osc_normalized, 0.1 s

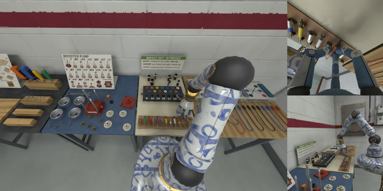R 388 -113 54, -25 6 -97, 7 -99 -8, 6, tips 0 -15 146, 8 6 144, -6 5 145. Base. Camera 16 153 727, 63 2 -78, 3 -100 0

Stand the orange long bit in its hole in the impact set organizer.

[0.087, 0.056, 0.027, -0.020, -0.109, -0.006, 1.00, 0.000, 0.000, 0.000, 0.000, 0.000, 0.000, 0.000, 0.000, 0.000, 0.000, 0.000, 0.000]
